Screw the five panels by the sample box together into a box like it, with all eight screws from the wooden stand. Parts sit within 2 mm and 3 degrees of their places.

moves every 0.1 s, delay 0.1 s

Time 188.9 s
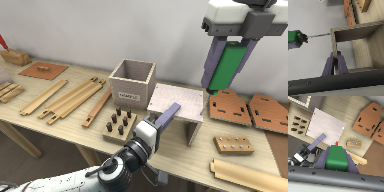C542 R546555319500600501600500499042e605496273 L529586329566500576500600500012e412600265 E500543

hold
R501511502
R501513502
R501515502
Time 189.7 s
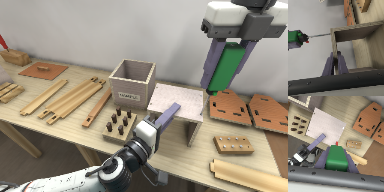C542 R546556320500600501600500500042e605497274 L529586329566500576500600500012e412600265 E500543

hold
R501517502
hold
R501517502
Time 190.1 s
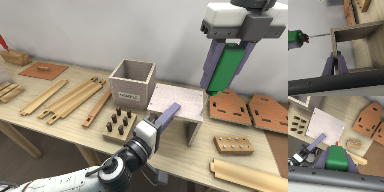C542 R546556320500600502600500500042e605497274 L529586329566500576500600500012e412600265 E500543

hold
R501517502
R501517502
R501517502
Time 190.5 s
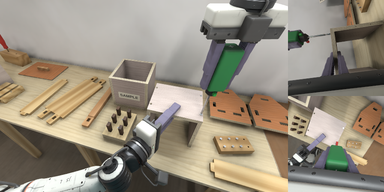C542 R546556320500600502600500500042e605497274 L529586329566500576500600500012e412600265 E500543

R501517502
R501517502
R501517502
hold
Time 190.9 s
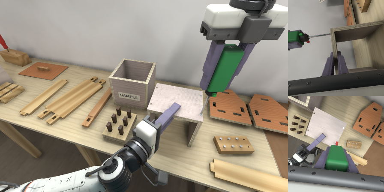C542 R546557320500600502600500500042e605497274 L529586329566500576500600500012e412600265 E500543

R501518502
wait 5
R501517502
hold
hold
R501505502
R504496502
R515496499
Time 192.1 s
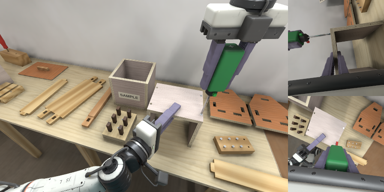C543 R546556319500600501600500500042e605497273 L529585329566500576500600500012e412600264 E500543

R529500495
R538511492
R540521492e529516479 L500511501
R540527492499500500500e528519478
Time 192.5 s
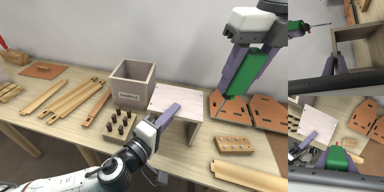C543 R556558317500600501600500498042e613501268 L529585329566500576500600500012e412600264 E500543

R540527493e527523478
R541527493499500500500e525525478 L500512501
R540526492e523524476
R536525492e519523478
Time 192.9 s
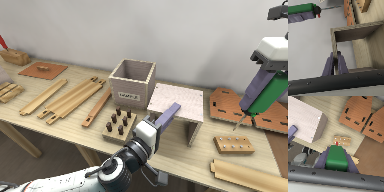C543 R576571313499600500600501499042e625511258 L529585328566500576500600500012e412600264 E500543

R530522494500500499500e514519481
R520520497e508513488
R510519499500500499500e505510494
R504517500e503506497
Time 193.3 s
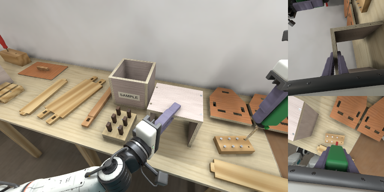C543 R587580310499600500600501499042e631519250 L529585329566500576500600500012e412600264 E500543

R501515501
R500508501
R500503501
hold
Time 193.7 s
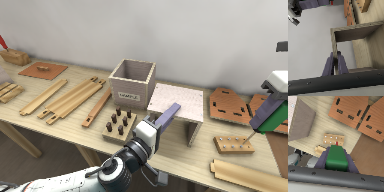C543 R588586310500600500600500498042e632521249 L529586328566500576500600500012e412600264 E500543

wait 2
R499501499
R499502498
R500505499501500500500
R500507501
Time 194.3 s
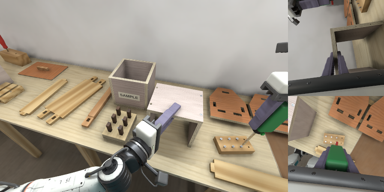C543 R588586309500600500600500498042e632522249 L529586328566500576500600500012e412600264 E500543

R500507501
R500506501
hold
hold
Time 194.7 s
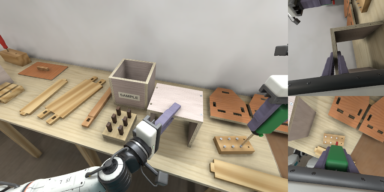C543 R588588310500600502600500498042e633523249 L529586329566500576500600500012e412600264 E500543

hold
R501502500
R501493500
R500482501499500500500
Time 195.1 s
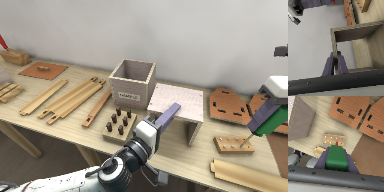C543 R588589309500600502600500499042e633523249 L529586329566500575500600500012e412600264 E500543

R497474502
R492471502499500500500
R482469504497501499500e487477517
R472466506496502498500e480469524 L499511501
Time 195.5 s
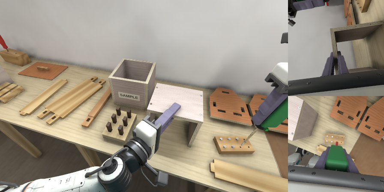C543 R586579309500600500600500498042e631520250 L529586329566500575500600500012e412600264 E500543

R467464507495502498500e475469527
R465463508495502499500e472471527
R463465511496502499500e468472527
R463467514497502499500e465474525
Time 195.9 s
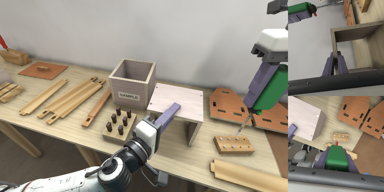C543 R572563312502600493600497496042e621506262 L529585328566500576500600500012e412600264 E500543

R462471518498502499500e462477525
R462474522499501499500e460481525
R461478527e457486525
R461482530501501500500e455490524
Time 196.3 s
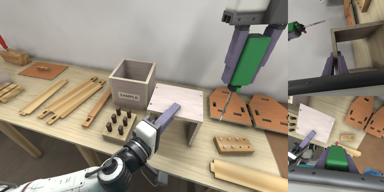C543 R555550320504599489600495493042e604496274 L529586328566500576500600500012e412600264 E500543

R461487532e454494522
R461489533502500501500e452497520
R460493533504499501500e452501517
R459497533505498502500e453505515
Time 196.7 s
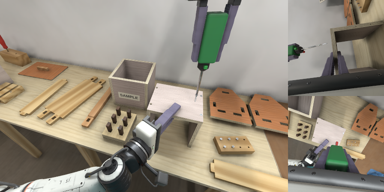C543 R540544331504599489600495492042e582493284 L529586328566500575500600500012e412600264 E500543

R459502534506497502500e454508513
R461504533506496502500e455511510
R469505526505497502500e463511507
R478506519504498502500e474509504
